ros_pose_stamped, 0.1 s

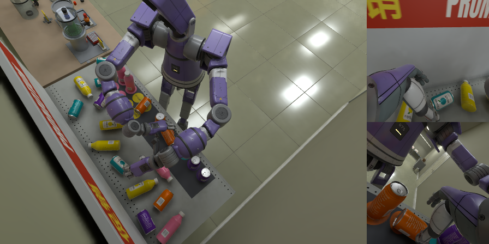R 379 106 106, -12 35 -93, -74 59 32, 78, tips 15 0 125, 21 93 126, 4 94 126, -13 94 121. L 614 57 181, -16 -51 -84, -92 39 -6, 77, tips 15 0 125, 21 -93 126, 4 -93 125, -12 -93 122. Base. Camera 785 315 1214, -41 -12 -90, -42 91 7
right_pose: {position: {x: 0.3795, y: 0.1060, z: 0.1057}, orientation: {x: -0.410, y: 0.892, z: 0.190, w: 0.019}}
right_gripper: {position: 0.0781}
right_thumb: {thumb_x: 0.0153, thumb_y: 0.0002, thumb_z: 0.1246}
right_index: {index_x: 0.0214, index_y: 0.0931, index_z: 0.1257}
right_middle: {middle_x: 0.0039, middle_y: 0.0936, middle_z: 0.1259}
right_ring: {ring_x: -0.0129, ring_y: 0.0937, ring_z: 0.1215}
left_pose: {position: {x: 0.6141, y: 0.0568, z: 0.1810}, orientation: {x: 0.520, y: -0.807, z: 0.179, w: 0.216}}
left_gripper: {position: 0.0773}
left_thumb: {thumb_x: 0.0153, thumb_y: -0.0004, thumb_z: 0.1246}
left_index: {index_x: 0.0210, index_y: -0.0926, index_z: 0.1257}
left_middle: {middle_x: 0.0036, middle_y: -0.0928, middle_z: 0.1248}
left_ring: {ring_x: -0.0122, ring_y: -0.0934, ring_z: 0.1218}
base: {forward: 0.0000, left: 0.0000, turn_left: 0.000}

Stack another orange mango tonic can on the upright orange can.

right_pose: {position: {x: 0.3791, y: 0.1113, z: 0.0956}, orientation: {x: -0.431, y: 0.883, z: 0.183, w: 0.038}}
right_thumb: {thumb_x: 0.0153, thumb_y: -0.0001, thumb_z: 0.1247}
right_index: {index_x: 0.0213, index_y: 0.0930, index_z: 0.1257}
right_middle: {middle_x: 0.0039, middle_y: 0.0930, middle_z: 0.1259}
right_ring: {ring_x: -0.0129, ring_y: 0.0933, ring_z: 0.1214}
left_pose: {position: {x: 0.6141, y: 0.0568, z: 0.1809}, orientation: {x: 0.520, y: -0.807, z: 0.179, w: 0.216}}
left_gripper: {position: 0.0778}
left_thumb: {thumb_x: 0.0147, thumb_y: -0.0005, thumb_z: 0.1237}
left_index: {index_x: 0.0210, index_y: -0.0922, index_z: 0.1248}
left_middle: {middle_x: 0.0036, middle_y: -0.0930, middle_z: 0.1248}
left_ring: {ring_x: -0.0122, ring_y: -0.0936, ring_z: 0.1218}
base: {forward: 0.0001, left: 0.0002, turn_left: 0.000}
